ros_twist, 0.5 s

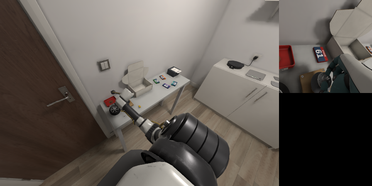R 502 -400 64, 14 7 -99, 56 -83 2, 7, tips 17 31 106, 18 61 108, 6 45 62, -10 43 56, -22 41 51. Base. Head -48 45. Camera 50 -65 708, 47 -53 -71, -75 -67 1

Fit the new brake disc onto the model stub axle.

twist: {linear: {x: 0.000, y: -0.001, z: -0.022}, angular: {x: 0.00, y: 0.00, z: 0.00}}
gripper: {position: 0.000}
thumb: {thumb_x: 0.000, thumb_y: 0.000, thumb_z: 0.000}
index: {index_x: 0.000, index_y: 0.000, index_z: 0.000}
middle: {middle_x: 0.000, middle_y: 0.000, middle_z: 0.000}
ring: {ring_x: 0.000, ring_y: 0.000, ring_z: 0.000}
little: {little_x: 0.000, little_y: 0.000, little_z: 0.000}
cmd_vel: {linear: {x: 0.000, y: 0.000}, angular: {z: 0.000}}
head: {pan: 0.00, tilt: 0.00}
